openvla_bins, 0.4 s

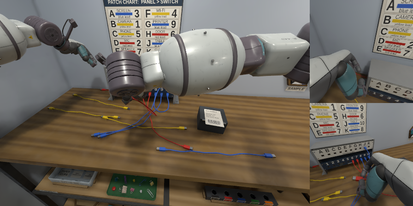R -94 -15 533, -40 51 76, 66 -41 63, 2, tips 25 41 133, 27 71 136, 9 56 78. L -324 -213 689, 51 55 66, 42 51 -75, 14, tips 24 -34 133, 26 -82 135, 9 -54 93. Base. Head -5 34. Camera 460, 0 -83 -56

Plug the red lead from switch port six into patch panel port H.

149 106 142 128 176 161 0 128 128 128 128 128 128 128 128 128 128 128 128 128 128 128 30 128 128 128 128 128 128 128 128 128 128 128 128 128 128
